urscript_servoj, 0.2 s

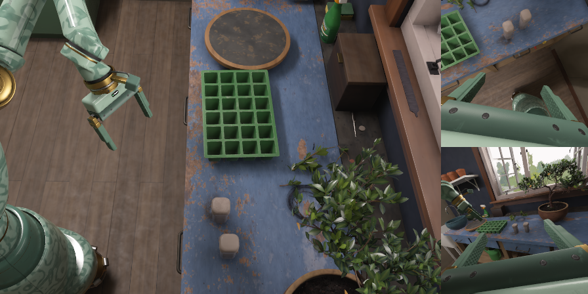R joints 43 29 -31 137 -133 59 -10, 400 2 1224, 36 93 -7, 93 -36 -2, 110. L joints 57 126 -38 141 -96 73 15, 302 419 1165, 43 3 -90, 13 -99 2, 108. Torso joints 365. Camera 810 151 1995, -34 40 -85, 71 70 4
servoj([0.7424, 0.5124, -0.5346, 2.3925, -2.3233, 1.0354, -0.1777]) # right
rq_move(0) # right
servoj([0.9925, 2.1969, -0.6690, 2.4642, -1.6793, 1.2752, 0.2660]) # left
rq_move(4) # left
set_torso([0.365])

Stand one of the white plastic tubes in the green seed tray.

servoj([0.7431, 0.5113, -0.5363, 2.3908, -2.3234, 1.0353, -0.1785]) # right
servoj([0.9963, 2.1718, -0.7220, 2.4336, -1.6899, 1.2264, 0.2170]) # left
rq_move(79) # left
